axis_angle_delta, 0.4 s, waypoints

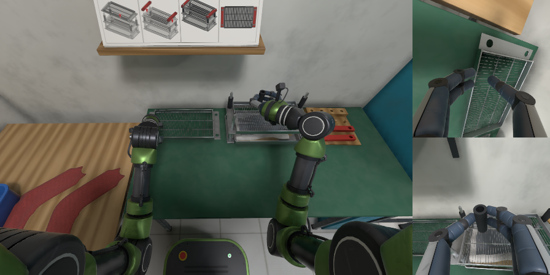R 609 -204 1047, 92 8 -38, 9 -100 0, 16, tips 0 -17 145, 12 16 147, -12 16 147. L 585 213 853, 37 5 -93, 91 14 38, 22, tips 0 20 146, 12 -18 147, -12 -19 146. Base. Head 0 55. Camera 105 0 1509, 57 0 -82, 0 -100 0

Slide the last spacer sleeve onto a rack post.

right position: -1.7 6.2 0.0; rotation: -0.15 0.18 0.97 3.4; gripper: 0.1; thumb: 0.0 0.8 -0.2; index: 0.0 -0.7 -0.2; middle: 0.0 -0.7 -0.3
left gripper: 2.2; thumb: 0.0 0.0 0.0; index: 0.0 0.0 0.0; middle: 0.0 0.0 0.0
base: 0.0 0.0 0.0
